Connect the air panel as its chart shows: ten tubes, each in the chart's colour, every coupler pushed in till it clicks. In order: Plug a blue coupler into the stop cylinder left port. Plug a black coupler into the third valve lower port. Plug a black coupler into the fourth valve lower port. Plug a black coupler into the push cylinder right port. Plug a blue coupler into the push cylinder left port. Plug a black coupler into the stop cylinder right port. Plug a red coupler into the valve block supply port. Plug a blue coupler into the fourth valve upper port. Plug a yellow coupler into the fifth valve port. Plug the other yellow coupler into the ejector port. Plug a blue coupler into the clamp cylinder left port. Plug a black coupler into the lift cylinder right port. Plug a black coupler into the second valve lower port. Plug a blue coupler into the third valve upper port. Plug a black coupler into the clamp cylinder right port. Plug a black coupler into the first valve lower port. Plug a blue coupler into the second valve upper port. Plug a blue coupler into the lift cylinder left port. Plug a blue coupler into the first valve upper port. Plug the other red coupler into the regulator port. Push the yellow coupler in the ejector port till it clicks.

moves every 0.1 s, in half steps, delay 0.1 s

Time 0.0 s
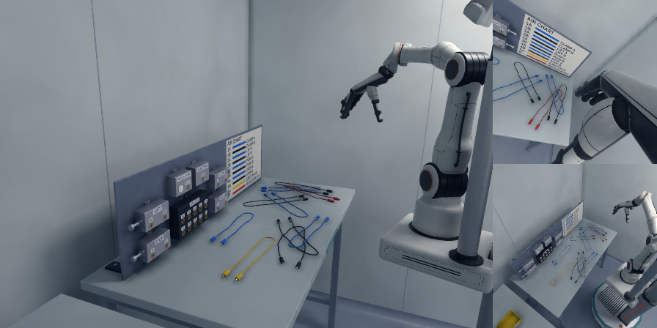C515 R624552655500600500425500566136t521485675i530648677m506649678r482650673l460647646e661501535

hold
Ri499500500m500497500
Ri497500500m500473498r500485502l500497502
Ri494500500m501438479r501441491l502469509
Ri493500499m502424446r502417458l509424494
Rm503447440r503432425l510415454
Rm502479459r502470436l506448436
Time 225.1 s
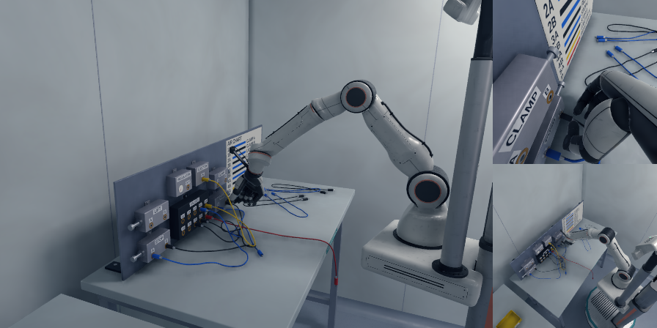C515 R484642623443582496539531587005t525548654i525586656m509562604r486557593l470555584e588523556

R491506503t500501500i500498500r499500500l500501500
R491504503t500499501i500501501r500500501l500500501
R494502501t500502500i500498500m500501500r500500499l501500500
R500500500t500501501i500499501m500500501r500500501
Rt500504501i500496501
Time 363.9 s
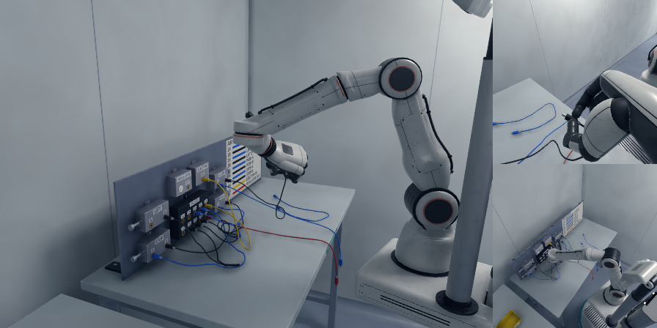C515 R531589557501577564600494505000t526552655i526578657m509564589r485562579l468560572e593506496

hold
hold
hold
hold
hold
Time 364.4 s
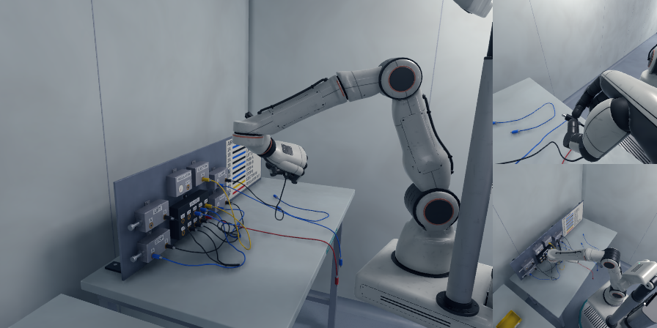C515 R531589557501577564600494506000t526552655i526578657m509564589r485562579l468560572e593506495

hold
hold
R500500500
R490502496500496500500
R479506490502490500500
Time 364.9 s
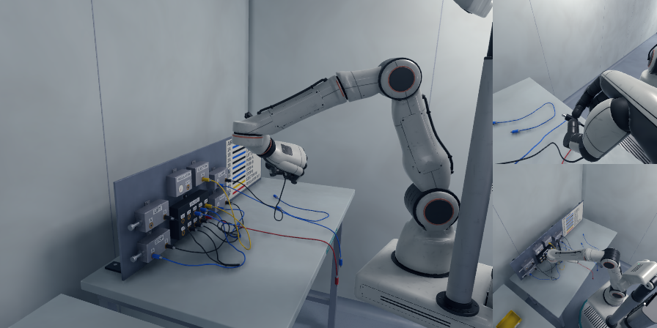C515 R530589557500577564600494507000t526552655i526578657m509564589r485562579l468560572e592506495

R464510484504484501500
R449514477504480499500
R432520470502474498500
R421524466500466498500t501509495i502492495
R409526460498460498500t501511494i502490494
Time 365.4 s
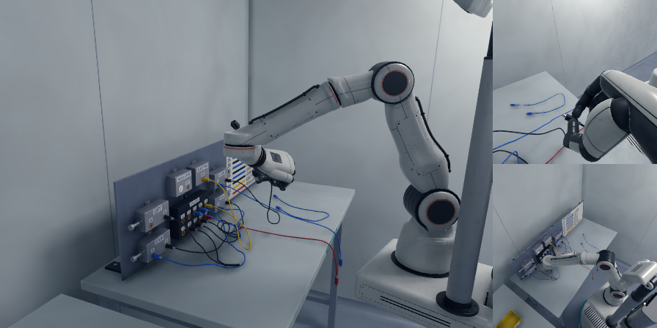C515 R513594550488575565596492528000t526552655i526578657m509564589r485562579l468560572e585509492

R404530459496458497500t501513493i502488493
R401536465492456497500t501515492i503487492
R404544477490454496500t501516491i503485491
R410556495489454494500t501518490i503484490
R413568507487454492500
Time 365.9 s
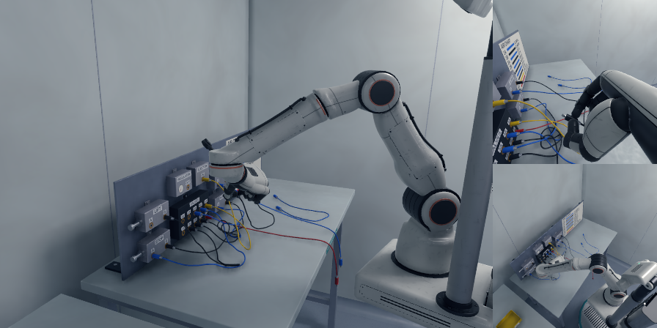C515 R486606542469580552577489563000t526552655i527578657m509564589r485562579l468560572e575515489

R416578516489452492500
R422580517495454493500i499483490
R433584513499460492500
R442582506503466492500
R450574506505474495500t504517491
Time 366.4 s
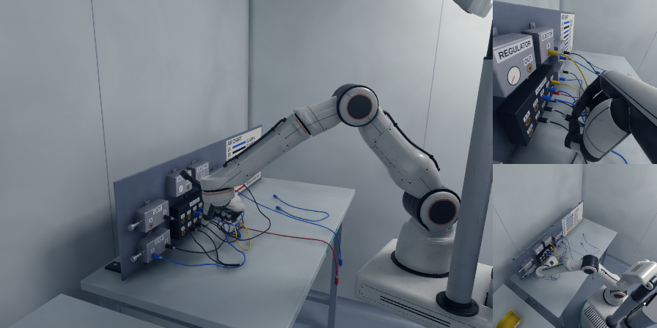C515 R464630544462585536547485587000t524552654i526578658m509564589r485562579l468560572e563525491

R460560507502484498500
R472544509
R482530509
R493514507
Rt504516492i503485491
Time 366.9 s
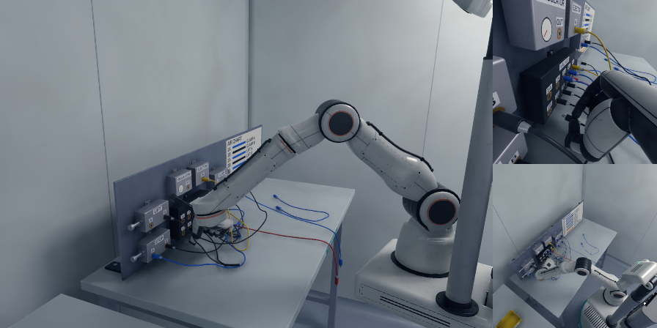C515 R456642546461585534541483589000t524552655i526578657m509564589r485562579l468560572e555533492

Rt504514493i503487492
Rt504510495i502491495m500501499l500500499
Rt503508496i501493496
Rl501500500
R502500500i501493496
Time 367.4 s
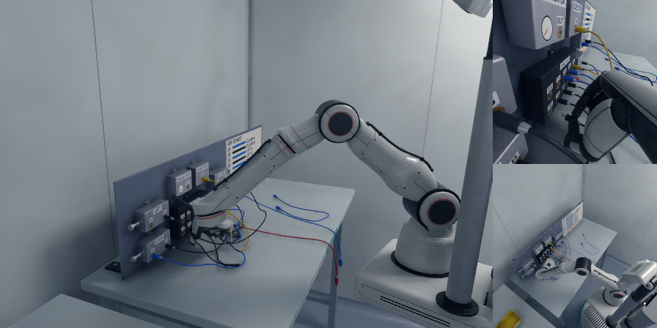C515 R456642546460585534541483590000t525552655i526578657m509565588r485562579l468560571e555533492

hold
hold
hold
hold
hold
R497496504499500496500
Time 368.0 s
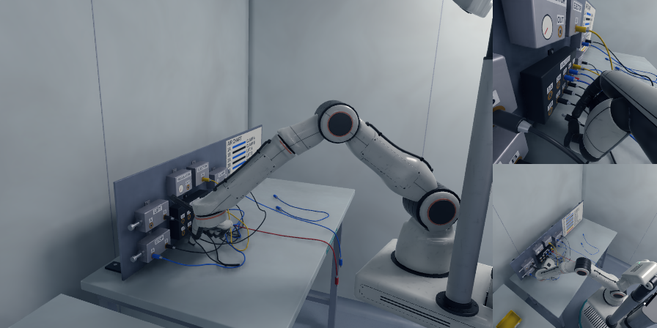C515 R456642546460585534541483590000t525552655i526578657m509565588r485562579l468560571e555533492

R490496508497500491500m500499501
R484496511496500487500
R484496511494502487500
R484496511494502489500
R486496510495500491500t503510495i502491495
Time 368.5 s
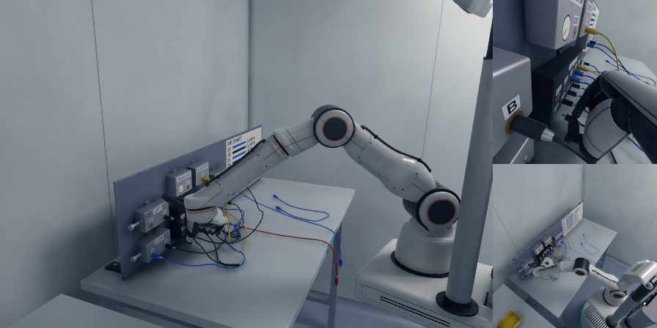C515 R453642548470590531540482590000t525552655i526578657m509564589r485562579l468560571e551538494

R493498507t503512494i502489494
R495496503t503511494i502490494
R498498502500500500500t502508496i501493496
R498496502
R500496502
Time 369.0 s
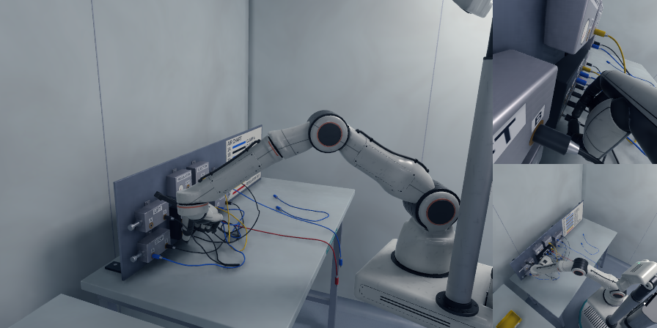C515 R450642549473592530540482590000t525551655i526578657m509564589r485562579l468560571e550540494

R499494504
Rt503511495i502491495
Rt503512494i502490494
Rt503514493i502488493
Rt504516492i503486492
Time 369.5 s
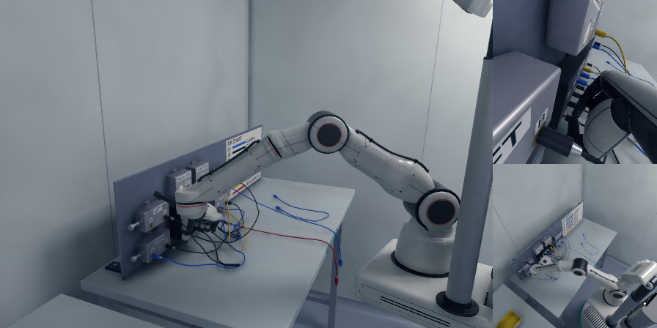C515 R450642549473592530540482590000t525551655i526578657m509564589r485562579l468560571e550540495

Rt504519490i504484490
R500496502
R498494502
Rt504518490
R495494503
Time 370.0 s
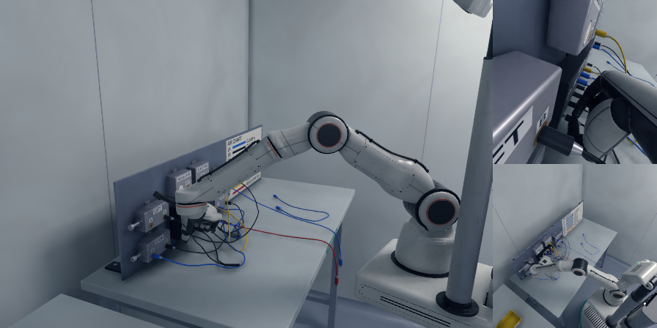C515 R450641549473592530540482590000t525551655i526578657m509564589r485562579l468560571e549540495

hold
R495492503
R493492503
R493492503
R493492503
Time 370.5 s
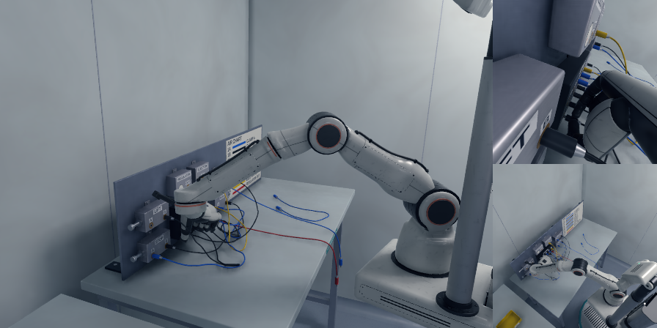C515 R449641550473592530540482590000t525552655i526578657m509564589r485562579l468560571e549541495

R491492505
R491494505
R491494503
R489496502
R489496504
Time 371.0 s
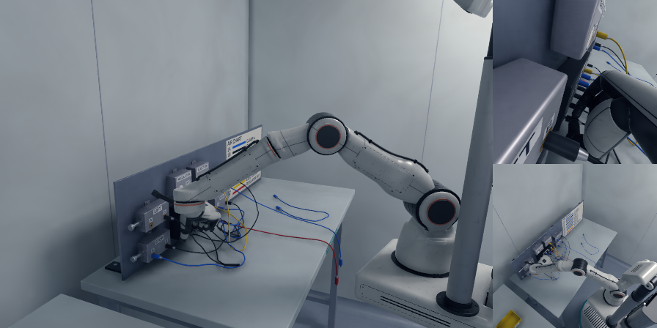C515 R449641550473592530540482590000t524552655i526578657m509564589r485562579l468560571e549542495

R489496504
R491496503
R491494503
hold
R491494503
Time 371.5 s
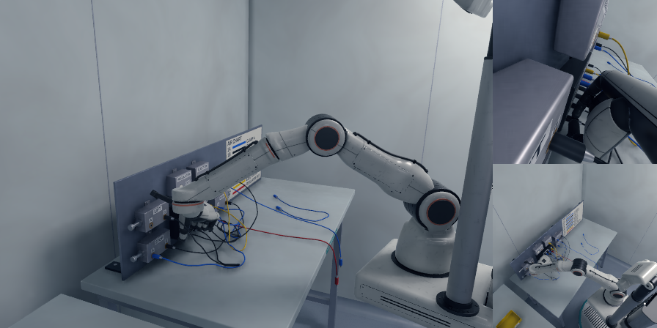C515 R448641550473592530540482590000t524552655i526578657m509564589r485562579l468560571e548542495

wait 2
R496496501t503509496i502491496
R500496500500500500500t501500500i500499500l500500501
R502496500t500499500i500501500l500500501
R502498500t500498500i500502500l501500500
Rt500498500i500503500l501500500
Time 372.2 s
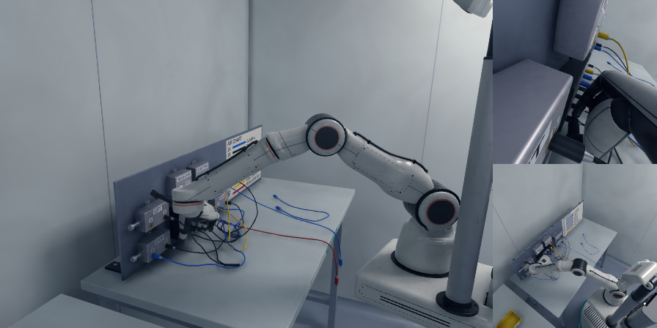C515 R448641550473592530540482590000t525551655i526579657m509564589r485562579l468560572e548542495

R504498499t500497500i500503500
R509492495t500492500i499510500m500499506r500498505l501497503
R516484491t500493500m500499508l502496505
R527478484t500496500m500499508r500497510l501498505
R534476481i499502499m499500509r500499506l501499504
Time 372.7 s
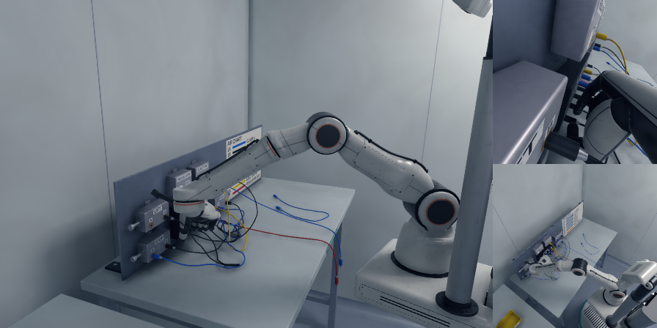C515 R450639549473592530540482590012t525543655i525589657m509563596r486559584l469556576e551538494

R524484488m499499508r500500505l501499507
Rr500500503
Rm500500503r500500503l500500505
Rr500500502
R506496499r500499502
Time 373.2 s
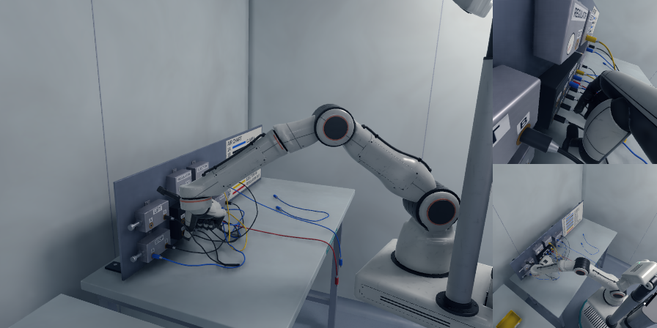C515 R454637547473592530540482590012t524543655i524591656m509561605r486558592l469555584e553536493

R517486495
R528474489r500499501l501500500
R542460489502502500500
R554448495502506498500
R564430507504512499500
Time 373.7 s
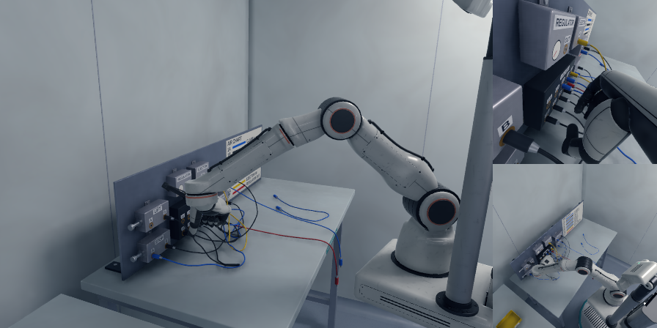C515 R461631545473591531541482589012t524543655i524591656m509562605r486557593l470555585e560527492

R574420521506516499500
R583420537506520499500
R587426550504522501500
R591438562502522502500
R593454573499522504500
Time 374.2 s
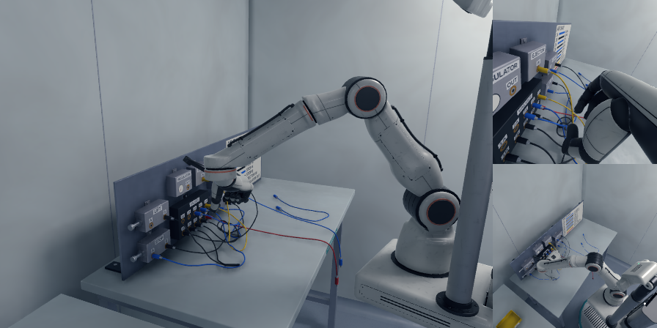C515 R482610554477589538555479581012t525543655i524591656m509562605r486557593l470555585e576514495

R595470583497522506500
R592482589495522507500
R590498593495522507500
R585508594497520508500
R583520598499518508500
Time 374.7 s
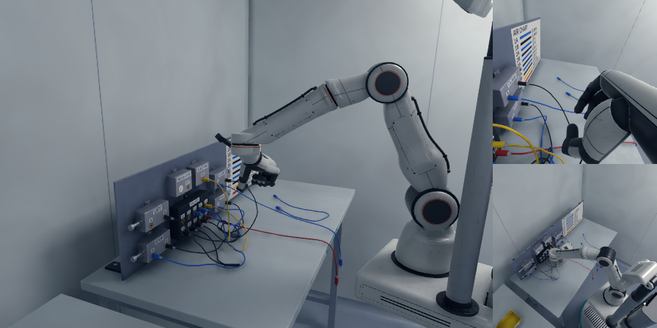C515 R506606577478590538570487570012t525543655i524591656m509562605r486557593l470555585e590508501

R580526599499516508500
R576534598499514508500
R572538598501514508500
R573544596501514506500
R569548593501512508500
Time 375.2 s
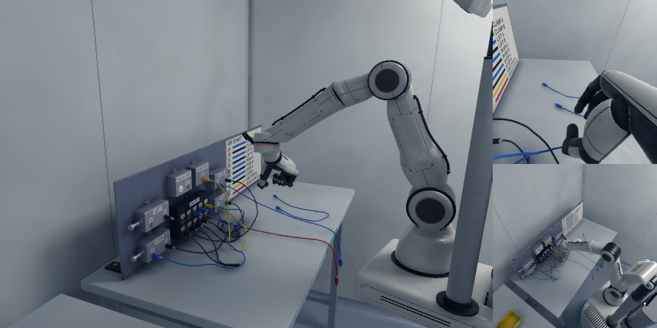C515 R526615604476589539579495561012t525543655i524591656m509562605r486557593l470555585e593508511

R564546586503510509500
R560544577503508507500
R545542558503506505500
R531548542501504504500
R518558523502504502500
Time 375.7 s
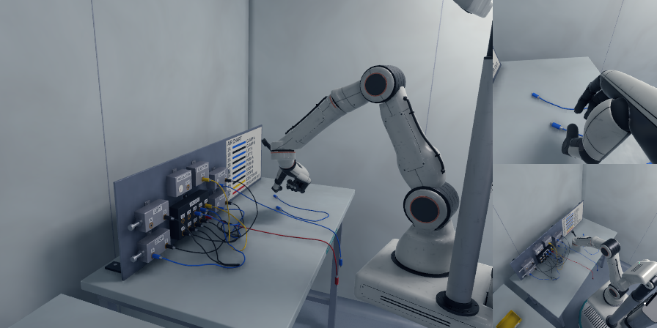C515 R540627625473587541583500555012t525543655i524591656m509562605r486557593l470555585e592512521

R508566510
R504562501
R502550498
R502524498
R502506498
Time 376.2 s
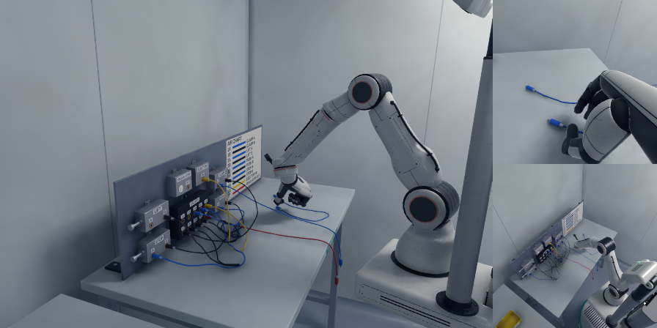C515 R541643627473587542584500554012t525543655i524591656m509562605r486557593l470555585e586517527

hold
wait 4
R500500498
hold
hold
hold
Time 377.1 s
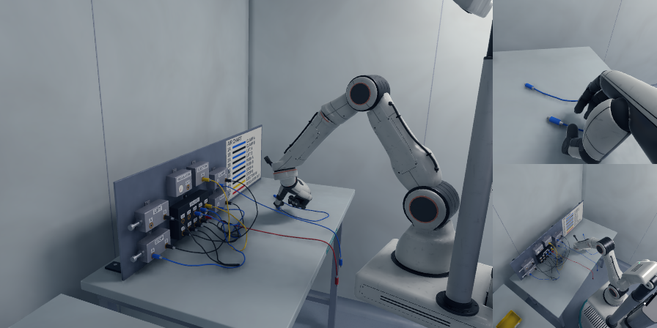C515 R541643627473587542584500554012t525543655i524591656m509562605r486557593l470555585e586517527

R493500515500498500500
R482504531500496500500
R479512537500494500500
R480518531500492500500
R486520520
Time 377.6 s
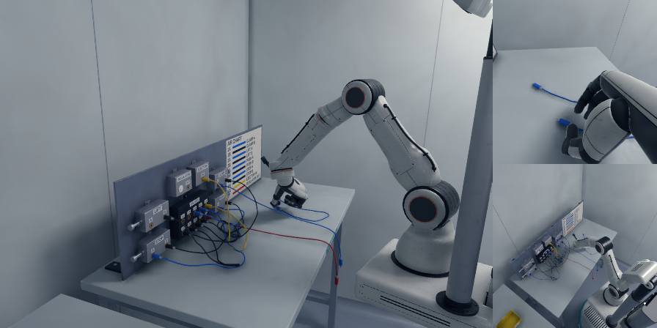C515 R537646634471587540582500558012t525543655i524591656m509562605r486557593l470555585e583522532

R494522511502496502500
R499522506502496502500
R502520500
R500516498
R500512498t500503500i500497500
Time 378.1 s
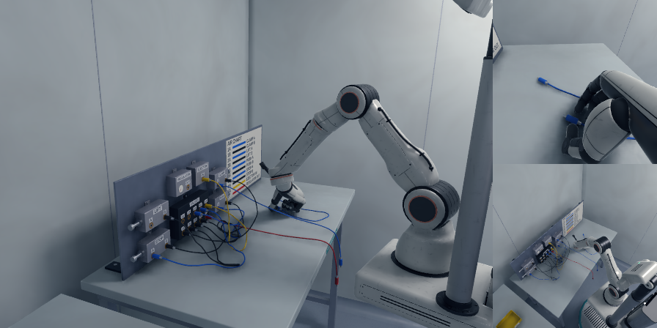C515 R536652636470586540580500559012t525543655i524591656m509562605r486557593l470555585e581525535

R500506500t500505500i501495500
hold
R502502498i500495500
Rt499502500i500495500
hold
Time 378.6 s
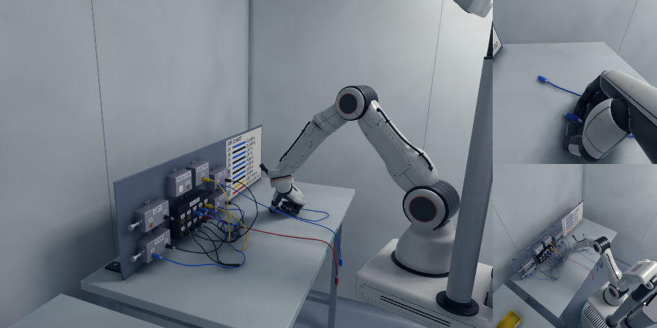C515 R535653636470586540580501559004t525548655i525584656m509562605r486557593l470555585e581525535

Rt499503500i500496500
Rt499503500i500496500
Rt499503500i500496500
Rt499499500i500499500
Rt500502499i501498499m500500499l500500499
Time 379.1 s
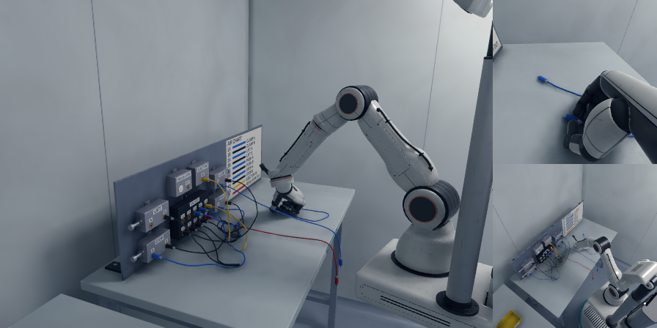C515 R535653636470586540580501559000t525550654i526581657m509562605r486557593l470555585e581525535

Rt500505497i501495497m500500496r500500496l501500496
Rt500508497i501492496m500500495
Rm500500495r500500496l501501496
Rt500508498m500500495r500500496l501501496
Ri501493497m500500496r500501496
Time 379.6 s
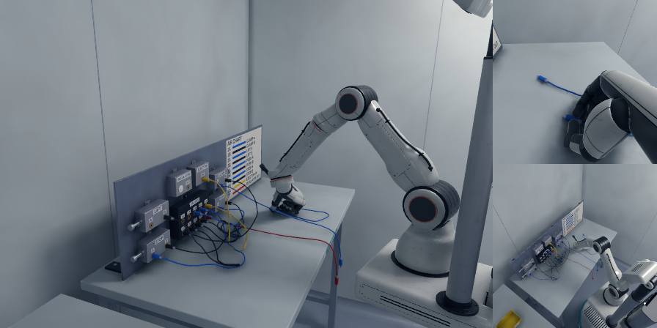C515 R535653636470586540580501559000t525552653i526579656m509562598r486557588l470556579e581525535

Rm500500496r500501496l500501497
Rm500500496r500501496l500501497
hold
Rm500500496r499501496l500501497
hold
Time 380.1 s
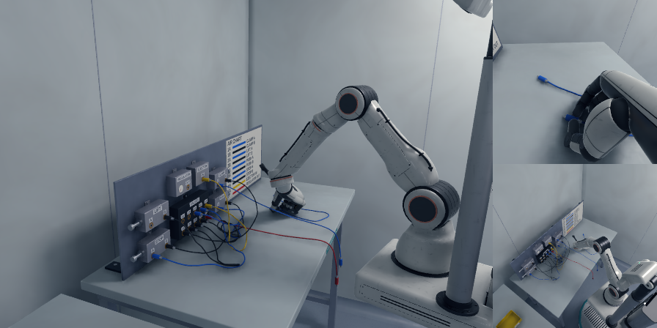C515 R535653636470586540580501559000t525552654i526579656m509562592r486558582l470558575e581525535

R502498500t501509496i502491495m500501497r499502498l500501498
R502486500t502515493i503485492m500502499r500502499
R502470498t502514494i503486493m500502499r500502499
R502450498t502510496i502490496m500501499r500502498l500501499
R502434498t501507497i501493497
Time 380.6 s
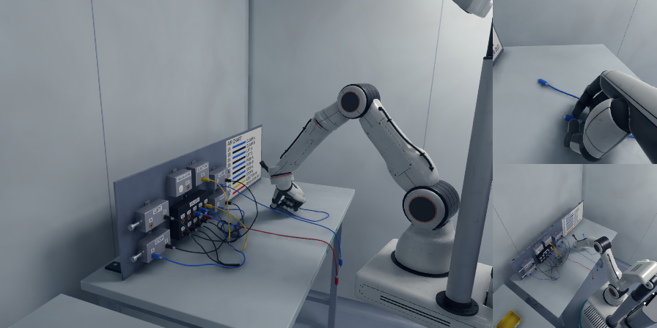C515 R536647636470586540580500559000t525552654i527578656m509564589r486561580l469559572e583522533

R500418500t501508496i500492496
R500408498
R493412491500500498500t502510496i502491495
R485424479t502512495i502489494
R468430460501498496500t502514494i503487493
